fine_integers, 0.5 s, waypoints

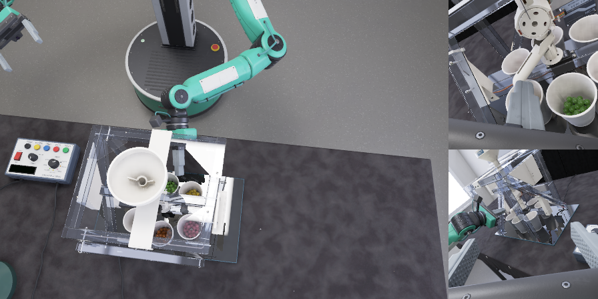R 591 -236 291, 70 70 -13, 63 -70 -32, 110. L 842 231 155, 90 14 -41, -15 -79 -60, 0. Camera 1098 384 1047, -35 -3 -94, -11 99 0
59111,-23579,29147,-19048,-4345,-14505,11000,84248,23061,15470,-22230,6455,-13566,0

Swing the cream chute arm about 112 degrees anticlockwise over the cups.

59145,-23602,29119,-19047,-4351,-14509,11000,90878,24803,14712,-21256,8412,-12001,45
